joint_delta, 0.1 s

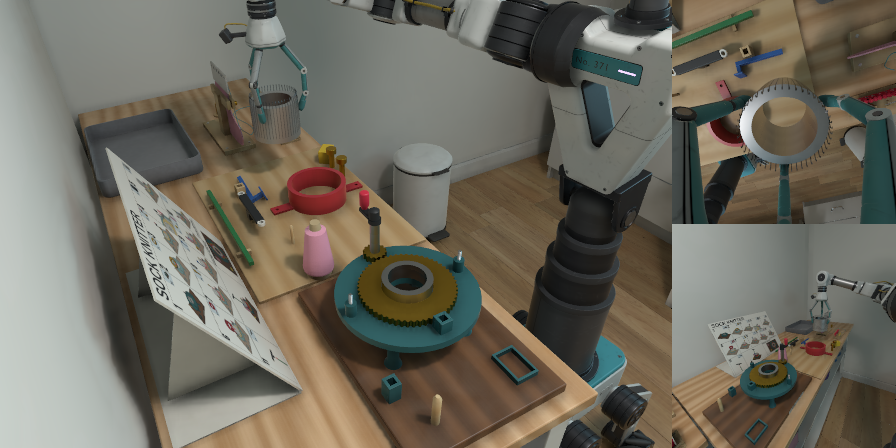R joints 120 93 -94 90 -91 108 -40, 413 -578 181, 0 1 -100, -79 -61 -1, 103, tips 0 -57 199, 50 30 200, -50 30 200. Torso joints 254. Base. Camera 863 452 648, -41 -70 -58, -85 53 -5

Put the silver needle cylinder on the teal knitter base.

R517459543524527563569485t500529497i462477493m536478494 B500500500
